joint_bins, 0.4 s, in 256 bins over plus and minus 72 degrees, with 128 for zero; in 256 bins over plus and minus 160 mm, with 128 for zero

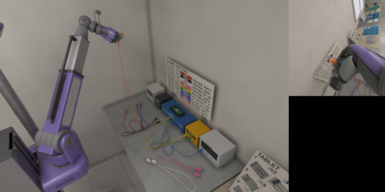R joints -40 131 185 -51 -95 125, 631 263 767, 83 24 -51, 16 -97 -21, 0, tips 19 38 105, 19 56 103, 7 33 70, -8 29 64, -17 31 56. Torso joints 697. Base. Camera 169 -811 1098, 38 73 -57, 84 -53 -12

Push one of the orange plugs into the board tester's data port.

128 128 129 128 128 128 0 128 128 128 128 128 128 128 128 128 128 128 128 128 128 128 128 128 128 128
